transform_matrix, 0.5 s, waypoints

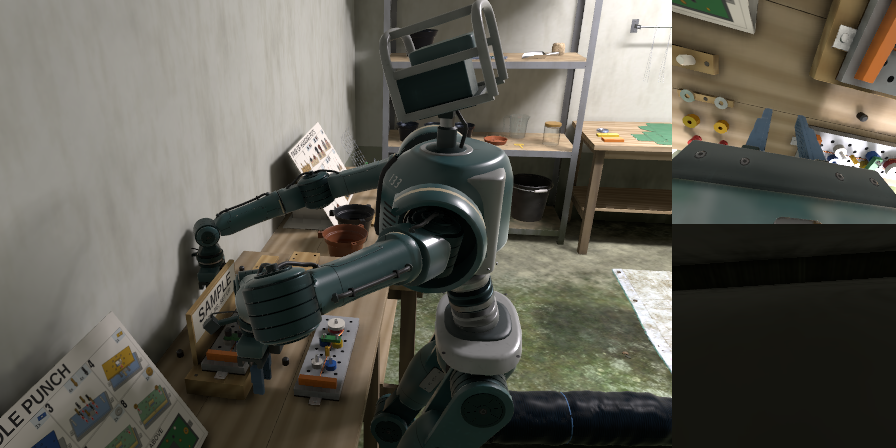R 607 -126 13, -1 -1 -100, 16 -99 1, 31. L 357 242 86, 0 1 -100, 0 -100 -1, 33. Base. Camera 50 1036 781, 17 -90 -40, -98 -18 -2
right matrix: 0.987 0.162 -0.008 0.607 0.162 -0.987 -0.007 -0.126 -0.009 0.006 -1.000 0.013; gripper: 0.031
left matrix: 1.000 -0.001 0.002 0.357 -0.001 -1.000 0.006 0.242 0.002 -0.006 -1.000 0.086; gripper: 0.033
base: 0.000 0.000 0.000

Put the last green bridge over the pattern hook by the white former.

right matrix: 0.987 0.162 -0.008 0.608 0.162 -0.987 -0.007 -0.126 -0.009 0.006 -1.000 0.013; gripper: 0.000
